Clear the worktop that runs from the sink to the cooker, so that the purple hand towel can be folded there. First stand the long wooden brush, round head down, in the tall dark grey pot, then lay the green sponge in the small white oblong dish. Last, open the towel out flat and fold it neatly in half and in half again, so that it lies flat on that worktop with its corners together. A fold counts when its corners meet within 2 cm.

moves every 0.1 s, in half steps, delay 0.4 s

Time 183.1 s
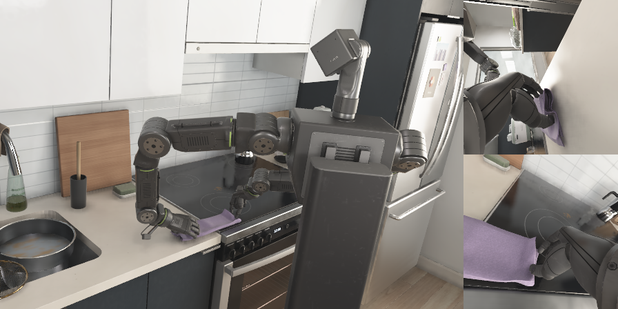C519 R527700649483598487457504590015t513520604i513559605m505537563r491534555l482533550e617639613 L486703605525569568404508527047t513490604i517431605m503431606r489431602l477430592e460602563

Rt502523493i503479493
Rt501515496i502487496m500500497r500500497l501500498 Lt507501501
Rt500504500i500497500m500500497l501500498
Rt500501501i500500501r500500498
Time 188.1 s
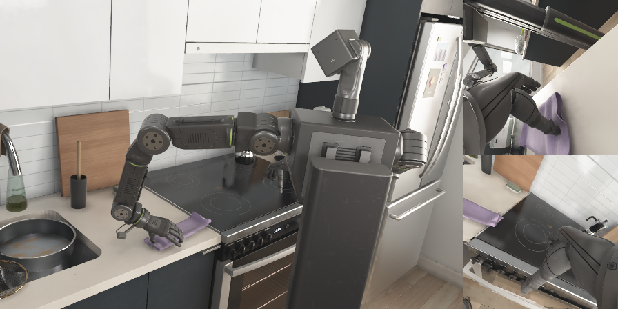C519 R558663642486598490437499577061t512489603i513589604m505537563r492534555l482533550e655626626 L469701585527585546405516527081t514506604i518411604m503410605r489410603l477412586e460599560

L468502466488502503500
L473500470488502503500t504502499
L476500475t503501499
L485500483493500500500
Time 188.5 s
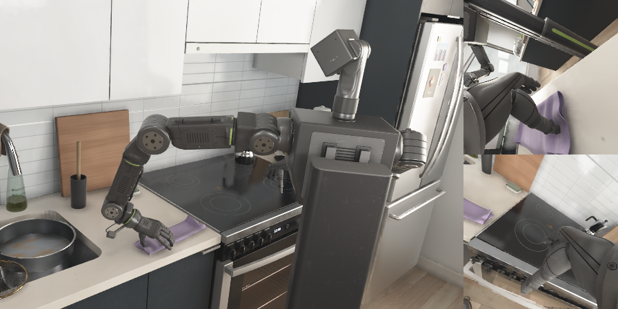C519 R559663642486598490437499577061t512489603i513589604m505537563r492534555l482533550e656626626 L463701579526588539405516526081t514505604i518411604m503410605r489410603l477412586e460599560

L492502491
L500500496497500499500
L501500497t502500500
hold
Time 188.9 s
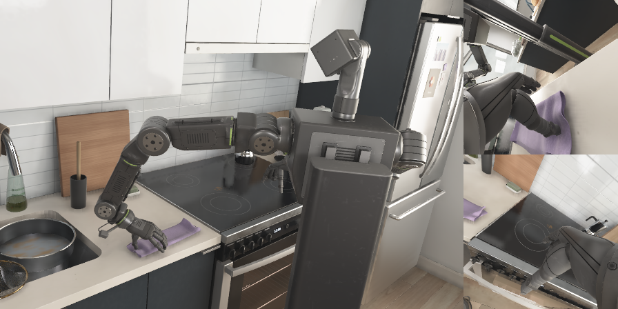C519 R559664642486598490437499577061t512489603i513589604m505537563r492534555l482533550e656626626 L457701574525591533405516526081t514507603i518411604m503410605r489410603l477412586e460600560

hold
hold
hold
hold
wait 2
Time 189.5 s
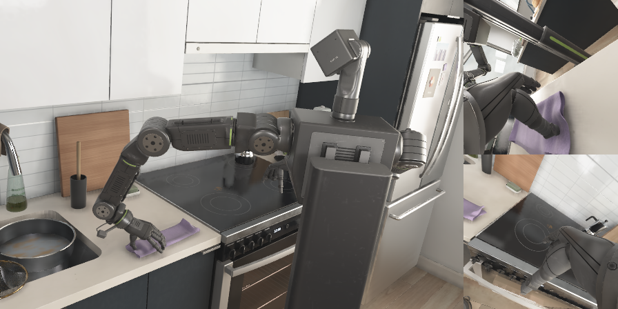C519 R559664642486598490437499577061t512489603i513589604m505537563r492534555l482533550e656626626 L456701574525591532405517526081t514506603i518411604m503410605r489410603l477412586e460601560

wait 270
L502498499
L502484499
L502468499502498499500
L496458500505492501500
L490460503509486504500t498503501
L482470509515478505500
L475482513520470507500t497503500
L467492515525466506500
L464496517527462507500
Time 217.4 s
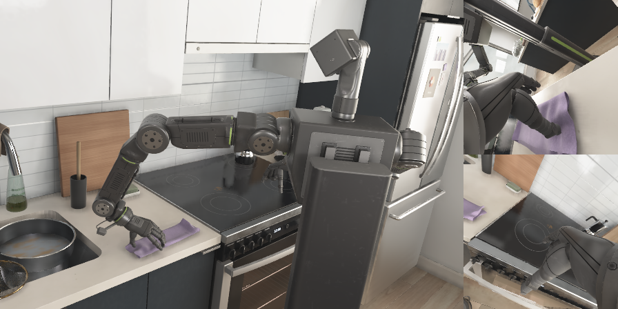C519 R558664642486598489437499577061t512489603i513589604m505537563r492534555l482533550e656626626 L456698574525591533405517525081t516507603i518411604m503410605r489410603l477412586e460597559

L464498517528462509500
L464498517528460511500
L464496517528460511500
L465496516527460510500
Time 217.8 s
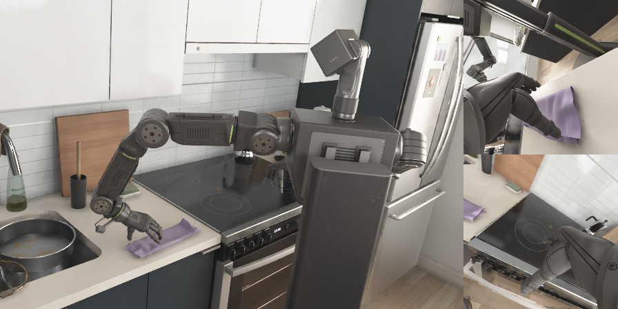C519 R559664642486598490437499577061t512489603i513589604m505537563r492534555l482533550e656626626 L452694576517588544402512513081t513510603i517411604m503410605r489410603l477412586e459594558

L465500516528460511500
L467508515526460512500
L466516513525460515500
L469520511524460516500
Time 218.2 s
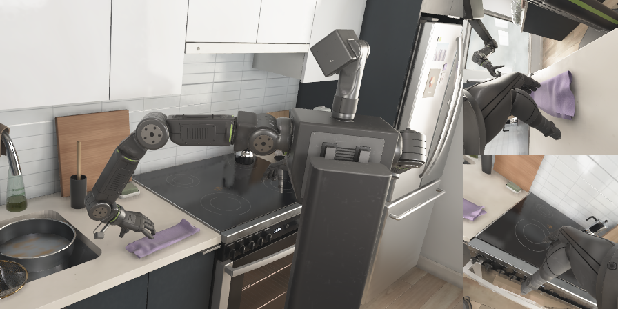C519 R558664642486598490437499577061t512489603i513589604m505537563r492534555l482533550e656626626 L446694580502581559400507493081t512511603i517411604m503410605r489410603l477412586e460596558

L470522509522460517500
L472524508521462515500
L478520506517468513500
L481516504513476511500
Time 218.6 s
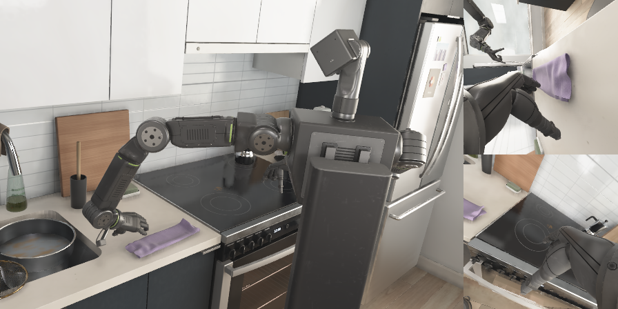C519 R558664642486598489437499577061t512489603i513589604m505537563r492534555l482533550e656626626 L439695583483571568404504472081t512511603i517411604m503410605r489410603l477412586e460599558

hold
L496504500505492504500
hold
hold
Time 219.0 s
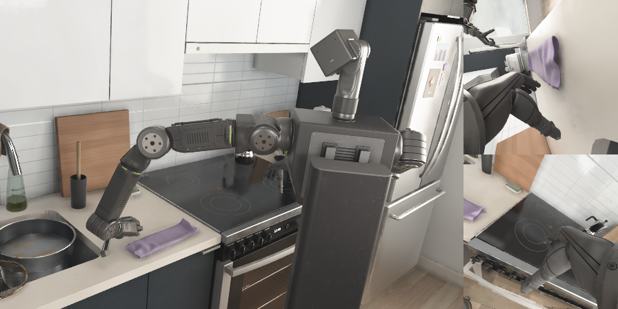C519 R559664642486598490437499577061t512489603i513589604m505537563r492534555l482533550e656626626 L434698585463561570412501453081t512511603i517411604m503410605r489410603l477412586e461605558

hold
hold
L503470498496498498500
L503442498490496495500
